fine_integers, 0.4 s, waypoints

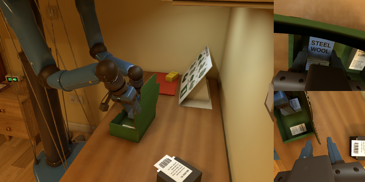R 576 -167 212, 20 44 -87, 98 -14 16, 38. L 502 49 45, 8 0 -100, 4 -100 0, 54. Base. Camera 900 -816 679, -38 80 -47, 90 43 0
57609,-16746,21194,-21199,-19209,-6821,3837,50162,4906,4489,-31355,-561,-1306,5402,0,0,0

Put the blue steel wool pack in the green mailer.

57589,-16788,21168,-21236,-19174,-6840,3837,50153,4882,3276,-31393,-479,-1371,4786,-18,-1,3
